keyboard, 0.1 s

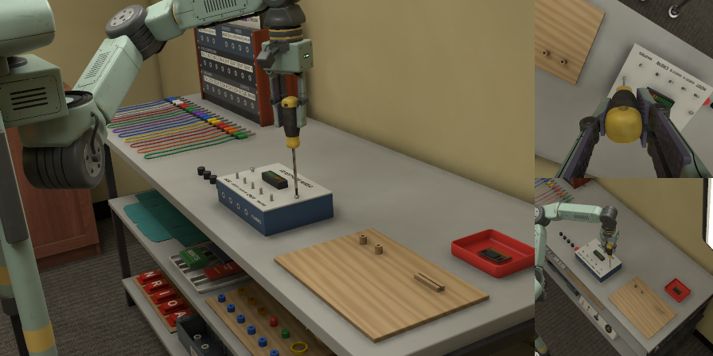R 20 345 1291, 0 100 0, -81 0 58, 31. Base. Camera 576, -3 34 94, 100 8 0

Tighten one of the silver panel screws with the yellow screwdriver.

> a1 q12 x11
